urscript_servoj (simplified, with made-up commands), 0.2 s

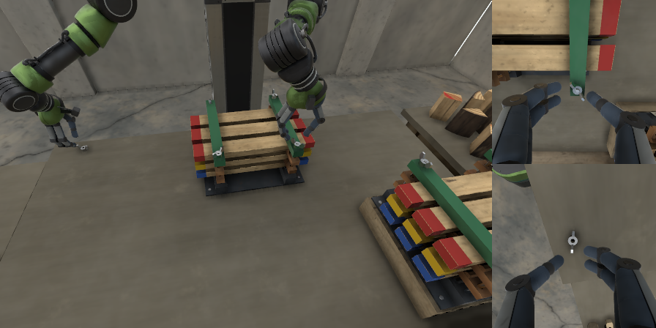R joints 59 23 46 -31 -96 -48, 266 -631 56, 0 1 -100, 99 -11 0, 30, tips 0 -24 146, 12 23 147, -12 23 146. L joints -28 16 82 -39 -111 -77, 516 58 204, 0 0 -100, 9 100 0, 38, tips 0 28 146, 12 -27 146, -12 -27 147. Torso joints 825. Base. Camera 969 -178 629, -64 14 -75, 19 98 3
right: servoj([1.0222, 0.4032, 0.8073, -0.5363, -1.6712, -0.8423])
right: rq_move(195)
right: set_thumb([0.000, -0.024, 0.146])
right: set_index([0.012, 0.023, 0.147])
right: set_middle([-0.012, 0.023, 0.146])
left: servoj([-0.4951, 0.2852, 1.4277, -0.6835, -1.9380, -1.3452])
left: rq_move(179)
left: set_thumb([0.000, 0.028, 0.146])
left: set_index([0.012, -0.027, 0.146])
left: set_middle([-0.012, -0.027, 0.147])
set_torso([0.825])
set_base([0.000, 0.000, 0.0000])

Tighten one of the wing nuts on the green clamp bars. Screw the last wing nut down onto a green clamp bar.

right: servoj([1.0207, 0.3990, 0.8149, -0.5357, -1.6749, -0.8430])
right: set_index([0.012, 0.022, 0.146])
left: servoj([-0.4947, 0.2869, 1.4257, -0.6835, -1.9377, -1.3454])
